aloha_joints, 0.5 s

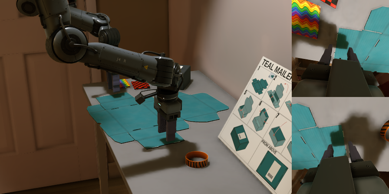R joints 5 13 -8 70 -48 -65 46, 402 -234 38, -1 8 -100, 11 -99 -8, 50. L joints -1 24 -17 79 -54 -56 75, 349 257 38, 0 -8 -100, 11 -99 8, 50. Torso joints 729. Base. Camera -63 -1580 706, 27 90 -36, 95 -30 -4
[-0.013, 0.416, -0.293, 1.372, -0.949, -0.981, 1.307, 0.53, 0.086, 0.226, -0.148, 1.217, -0.835, -1.138, 0.809, 0.53, 0.729, 0.000, 0.000, 0.000]

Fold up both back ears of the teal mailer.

[0.010, 0.406, -0.352, 1.293, -0.843, -0.937, 1.238, 0.53, 0.109, 0.233, -0.217, 1.136, -0.740, -1.068, 0.766, 0.53, 0.729, 0.000, 0.000, 0.000]
